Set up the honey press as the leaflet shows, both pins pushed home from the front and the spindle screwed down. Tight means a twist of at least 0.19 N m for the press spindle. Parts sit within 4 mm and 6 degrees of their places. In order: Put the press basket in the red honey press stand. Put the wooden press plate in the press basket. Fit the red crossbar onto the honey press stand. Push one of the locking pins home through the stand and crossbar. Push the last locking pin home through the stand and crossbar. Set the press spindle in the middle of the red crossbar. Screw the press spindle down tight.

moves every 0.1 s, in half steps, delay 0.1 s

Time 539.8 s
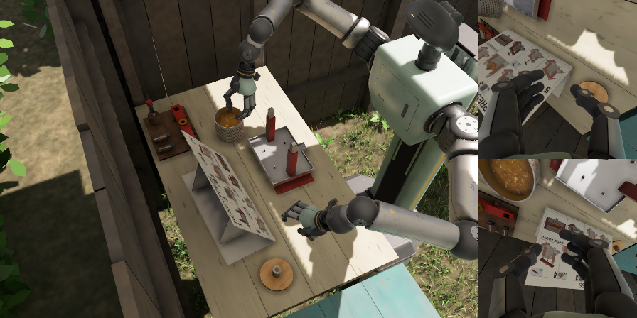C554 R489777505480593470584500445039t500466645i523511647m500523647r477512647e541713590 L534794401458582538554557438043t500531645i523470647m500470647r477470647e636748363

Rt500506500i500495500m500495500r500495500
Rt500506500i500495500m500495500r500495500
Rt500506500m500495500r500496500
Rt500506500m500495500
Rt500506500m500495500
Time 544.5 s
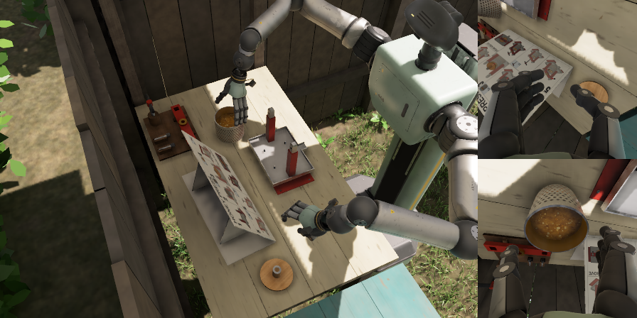C554 R479809535472593478563500422126t500424645i523574647m500574647r477574647e546730608 L534794401458582538554557438043t500531645i523470647m500470647r477470647e636748363

R503536501t500502500i500498500m500498500r500498500
R503526501t500505500i500495500m500495500r500495500
R503518501
R503512501t500503499i500496499m500497499r500496499
Rt500502499i500496499m500497499r500496499
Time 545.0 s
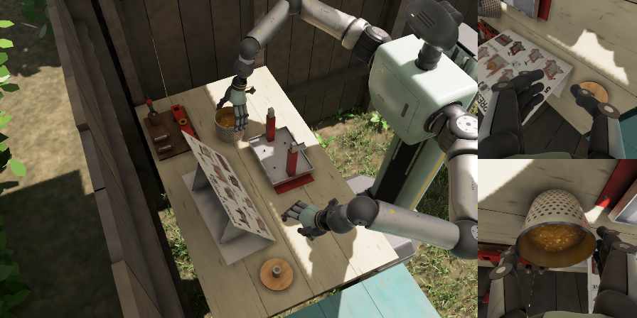C554 R479818535472593478563500422122t500429646i523569647m500569647r477569647e545734607 L534794401458582538554557438043t500531645i523470647m500470647r477470647e636748363

R503500501i500495500m500496500r500496500
Rt500498500i500495500m500495500r500495500
Ri500494500m500495500r500494500
Ri500495500m500499500
R501498502i500495500m500501500r500495500
Rt500508502i500497501m500496501r500497501
Rt500524504i500489502m500488502r500490502
Rt500538504i500481502m500480503r500482502
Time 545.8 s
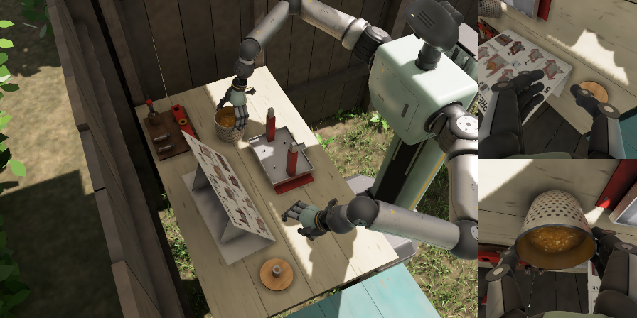C554 R479819535472593478563500422117t500429645i523560646m500564647r477560647e545734607 L534794401458582538554557438043t500531645i523470647m500470647r477470647e636748363

Rt500541502i500477501m500477502r500478501
Rt500538502m500476502r500477501
Ri500476501
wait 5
R503490498e497488492
R504482499
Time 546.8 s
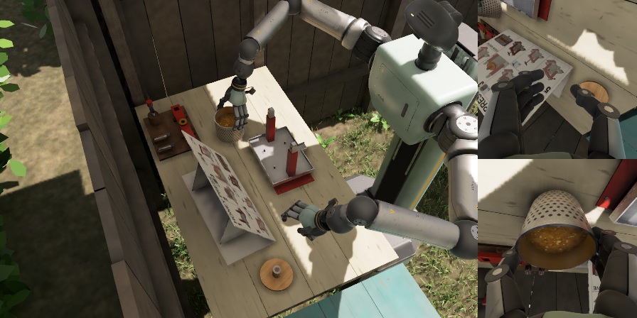C554 R479819535472593477563500422112t500433646i523560647m500563647r477560647e545734607 L534794401458582538554557438043t500531645i523470647m500470647r477470647e636748363

R502472499
R500464500
R502466499
R504466499
R504474499500500500500
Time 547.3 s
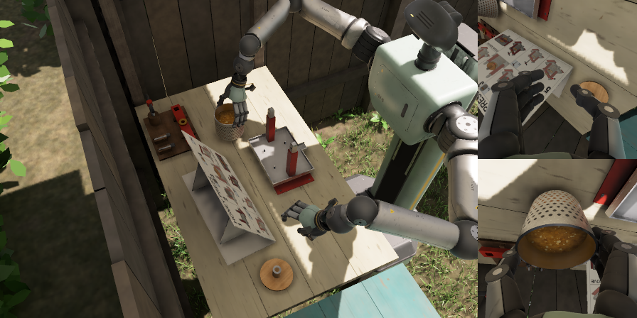C554 R479813535472593478563500422112t500433646i523560647m500563647r477560647e545732607 L534794401458582538554557438043t500531645i523470647m500470647r477470647e636748363

R503484501
hold
R502490499
hold
hold
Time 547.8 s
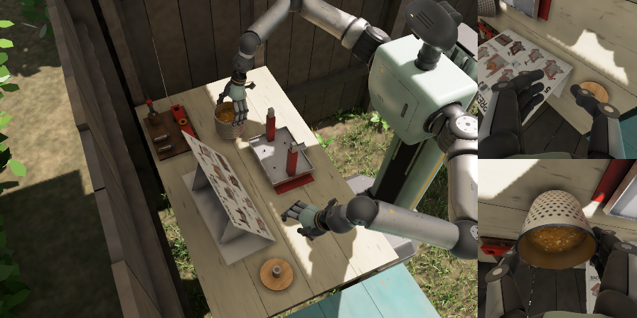C554 R479811535473594478563500422112t500433646i523560647m500563647r477560647e545731607 L534794401458582538554557438043t500531645i523470647m500470647r477470647e636748363

R505478497 L502508489496502501500
R506460488 L499520477488506501500
R513446459500492500500 L494532463471512503500e483484504
R522440429500484500500 L490542451455520505500e477476506
R526438407500478500500 L490546446443524505500e472480509
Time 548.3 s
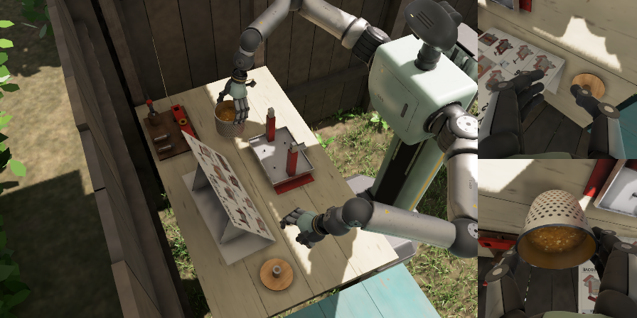C554 R480804529474594476566500425112t500433646i523560647m500563647r477560647e545728605 L532800395459587528549546426043t500531645i523470647m500470647r477470647e635747363

R532440398500474500500 L491550448439526506500
R537440399500470500500 L489554452441526506500
R545438403500468500500e483460436 L486554459449522506500
R554434412498468501500e491460445 L488542472468514503500
R565432421498470501500e499460452 L491530484484506501500
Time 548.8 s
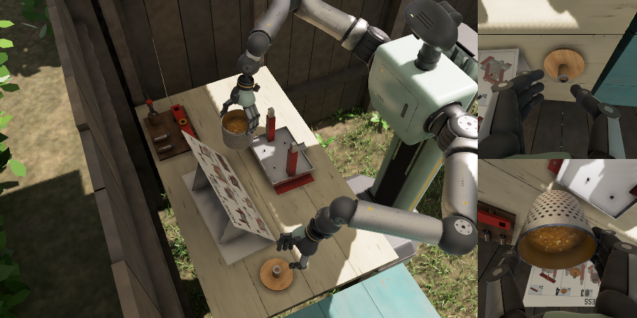C554 R490789502481594471584500445112t500433646i523560647m500563647r477560647e539718590 L528814381457590491528504404043t500531645i523470647m500470647r477470647e630745365

R584436442500472500500e504464471 L497516492
R597444465500476500500e509472492 L502504499
R602462493500480500500e515482514
R598482515500484500500e516496530
R581500526499490498500e514506534
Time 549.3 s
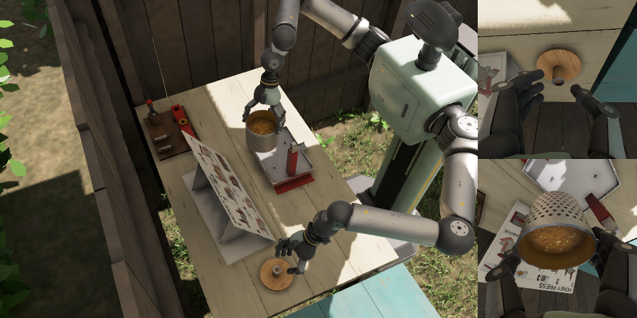C554 R514776490487594467594501466112t500433646i523560647m500563647r477560647e541709585 L527818378457589488527500404043t500531645i523470647m500470647r477470647e628747366

R560510527499496498500e509510530
R548518523499496498500e506512523
R542524519e504514519
R532528514500498500500e498518511
R518524509e495514503
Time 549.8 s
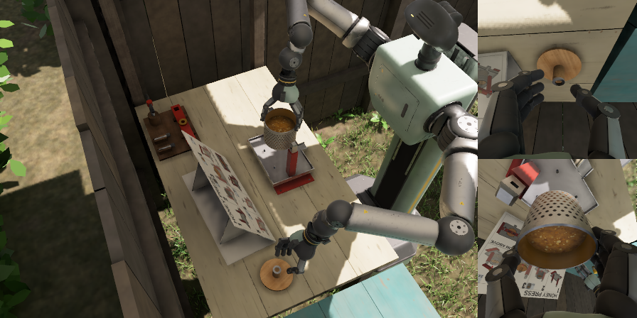C554 R529782496489593466595500470112t500433646i523560647m500564647r477560647e544712594 L527818379457589488527500404043t500531645i523470647m500470647r477470647e628747366

R508512504e497506499
R504502502e499502498
Re499500498
hold
hold
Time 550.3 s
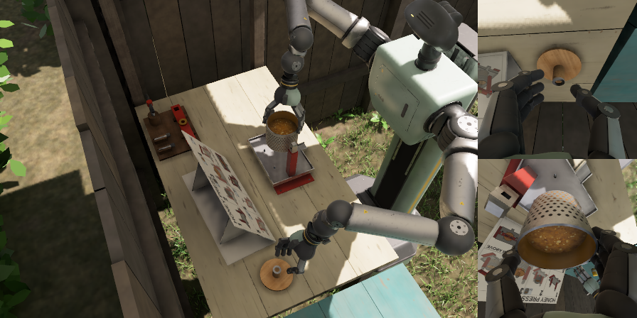C554 R530785497490594466596500471112t500433646i523560647m500563647r477560647e543714595 L527817379457589488527500404043t500531645i523470647m500470647r477470647e628747366

hold
hold
hold
L504496502
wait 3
R503512501 L495504496
R501532502 L489514491
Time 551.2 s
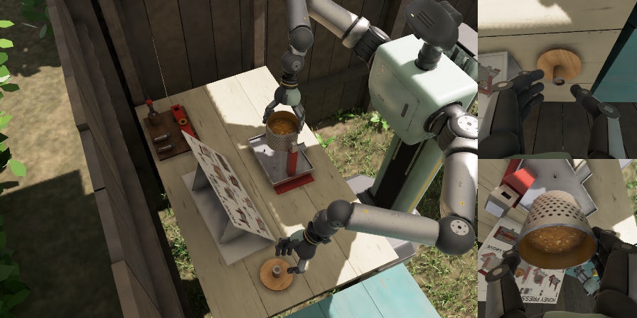C554 R530786497489593466596500471112t500433646i523560647m500563647r477560647e543714595 L527817379457589488527500404043t500531645i523470647m500470647r477470647e628747366

R499552503500502500500 L484526491
R498562501 L481532494
R503564501e485528493 L484532494
R504554502e490522492 L488528496t500498500i500502500m500502500r500502500
R505538504e493518493 L493522497t500494500i500505500m500505500r500505500
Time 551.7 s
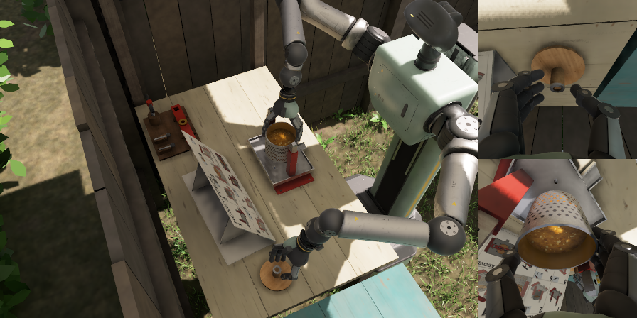C554 R529803497489594466595500470112t500433646i523560647m500563647r477560647e540721594 L522826376457590488527500404043t500531645i523470647m500470647r477470647e624750367

R504526502e493516497 L494516499t500491500i500508500m500508500r500508500
R504518502e495510496 L497510499t500489500i500510500m500510500r500510500
R502516503 L498504501t500495500i500505500m500505500r500505500
R503506501 Lt500495500i500505500m500505500r500505500
Lt500493498i500502499m500503499r500502499
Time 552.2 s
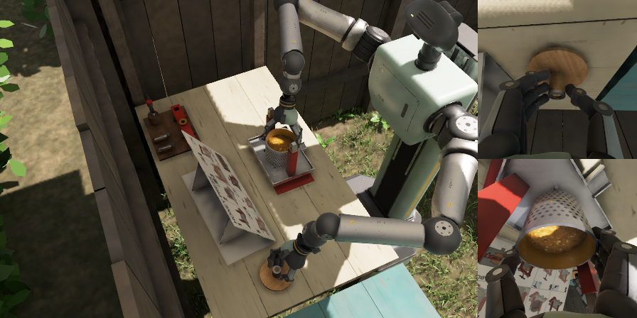C554 R529811497489594466595500470112t500433646i523560647m500563647r477560647e538725593 L520829376457589488527500404025t500522645i523480647m500479647r477480647e623752368

L503498501t500483493i500507497m500509497r500507497
Lt500477489i500510496m500513495r500510496
Rt500536502m500475502 Lt500481491
Lt500482492i500506499m500518494r500508498
Lt500483493m500519494
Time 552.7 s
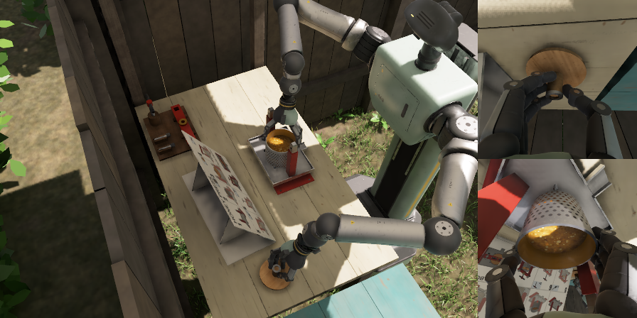C554 R530811497489594466595500470112t500433646i523560647m500563647r477560647e538725593 L520829376457589488527500404021t500516643i523490643m500477647r477485645e623752368

Lt500485494i500500501m500518495r500507498
Lt500486495r500506498
Lt500488495i500498500m500516495r500505498
Lt500489496i500497501r500504499
Lt500490496i500497501m500514496r500503499
R501500502500500500500t500527503i500482501m500481502r500482501 Lt500491497i500497501
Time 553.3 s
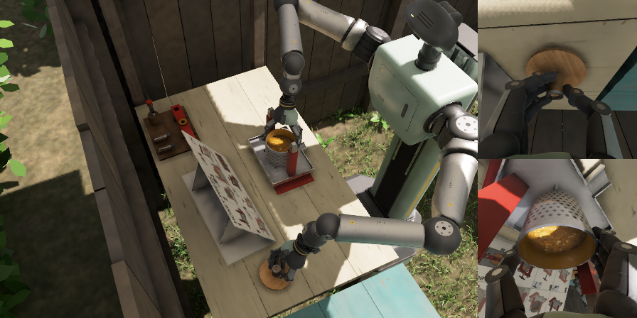C554 R530811497489594466595500470112t500433645i523560647m500563647r477560647e538725593 L520829376457589488527500404021t500517644i523490644m500478647r477485645e623752368

Rt500509502i500494501m500494501r500494501 Lt500492497m500513496r500503499
R504500502t500500501i500501500m500501500r500501500 Lr500502499
Rt500500501
Ri500501500m500501500r500501500 L503496501t500492497
Rt500501500i500501500m500501500r500501500 L503480501
